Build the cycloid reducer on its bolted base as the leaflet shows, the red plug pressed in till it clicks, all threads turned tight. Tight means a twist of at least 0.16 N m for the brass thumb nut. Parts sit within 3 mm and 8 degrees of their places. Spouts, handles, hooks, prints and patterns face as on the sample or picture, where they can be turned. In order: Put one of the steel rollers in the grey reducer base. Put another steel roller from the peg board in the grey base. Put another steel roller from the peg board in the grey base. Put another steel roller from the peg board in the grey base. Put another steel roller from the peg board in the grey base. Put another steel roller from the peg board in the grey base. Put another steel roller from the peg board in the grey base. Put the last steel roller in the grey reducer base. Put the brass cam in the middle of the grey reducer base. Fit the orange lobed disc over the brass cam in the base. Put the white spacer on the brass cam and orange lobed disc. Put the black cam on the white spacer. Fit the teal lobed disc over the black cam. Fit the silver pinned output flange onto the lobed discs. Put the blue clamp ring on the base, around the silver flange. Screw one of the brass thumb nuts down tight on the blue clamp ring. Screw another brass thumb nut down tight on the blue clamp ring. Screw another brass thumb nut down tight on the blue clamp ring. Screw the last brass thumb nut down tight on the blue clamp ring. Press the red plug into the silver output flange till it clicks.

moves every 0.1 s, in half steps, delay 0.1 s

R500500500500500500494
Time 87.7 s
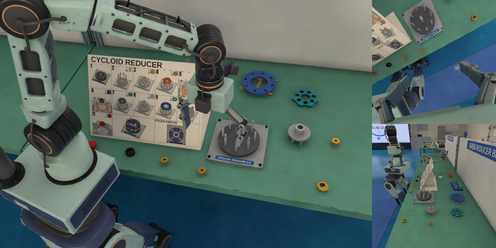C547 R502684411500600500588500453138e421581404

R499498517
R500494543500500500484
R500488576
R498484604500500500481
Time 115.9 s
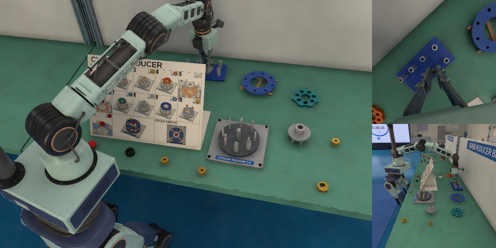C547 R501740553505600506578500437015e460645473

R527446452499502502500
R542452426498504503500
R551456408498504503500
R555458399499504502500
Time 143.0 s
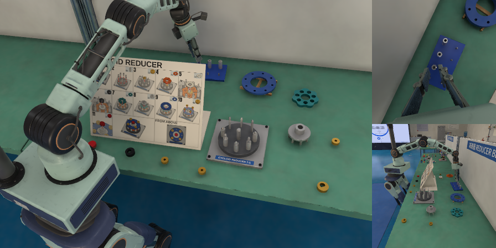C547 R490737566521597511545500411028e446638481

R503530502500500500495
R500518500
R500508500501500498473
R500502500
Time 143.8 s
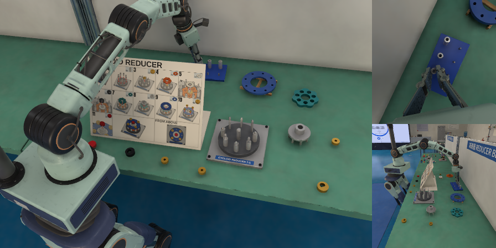C547 R491743566522597511545500411015e447643482

R500496500
R500476500
R501454496
R512444474499502502500
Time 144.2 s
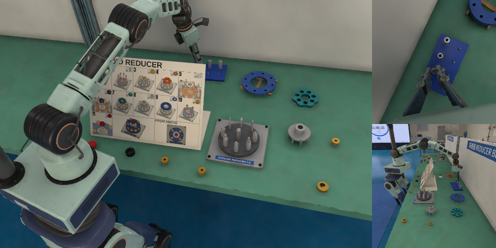C547 R491741566522597511545500411015e447641482

R528446451499504502500
R543454422499506502500
R552458403499506502500
R555460396499508502500
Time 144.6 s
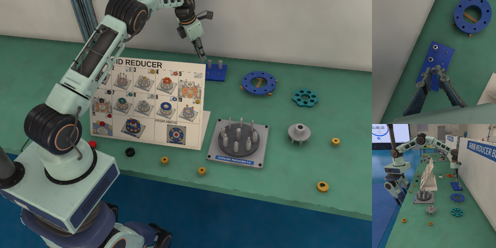C547 R496730556522597510542500409015e449629474

R555462396499508502500e526444429
R555462396499508502500
R555462396498508503500
R555460396498508503500
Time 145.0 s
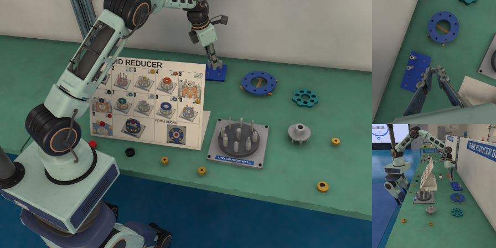C547 R508722534521597509538500407015e454615459

R555464396499508502500
R553468392499508502500
R548472391499508502500
R547482387497508500500
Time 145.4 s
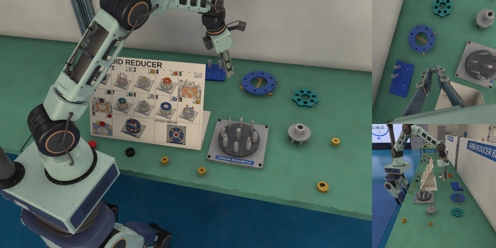C547 R520714511520598508532501405015e456607444

R542496386498508499500
R537512387498508499500
R532526389500510497500e510490447
R530534395500510497500e512496451
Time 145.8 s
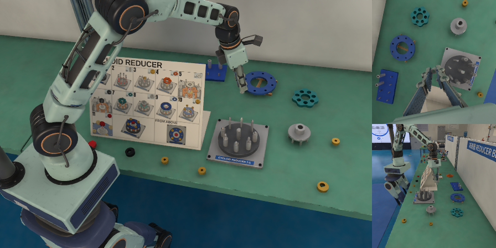C547 R530713487521598506527500404015e456602432

R527534410500508497500e511500466
R517532442
R506532472
R500520493
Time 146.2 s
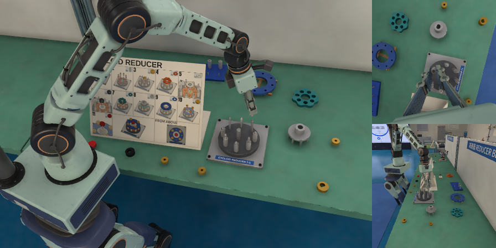C547 R535720468523597505521500402015e459601424

hold
hold
hold
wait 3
R502508501
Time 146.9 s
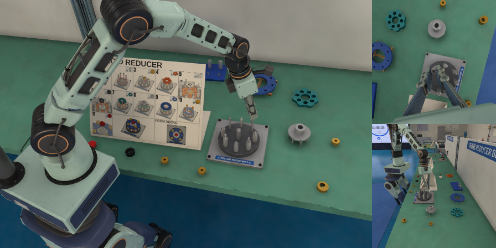C547 R535722467523597505521500402015e460602424

R503518502499500502500
R503522502
R502520501
R500514503
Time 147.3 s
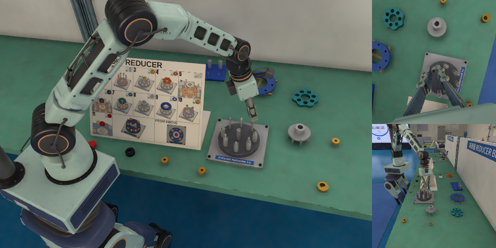C547 R536726467522597504521499402015e462604425

R499510504
R502504501
R502502497
R502502497
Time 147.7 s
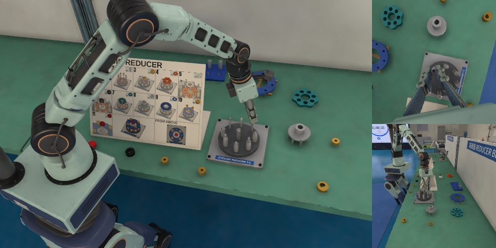C547 R536728467522597504521499402015e463605426

R502502501
hold
hold
hold
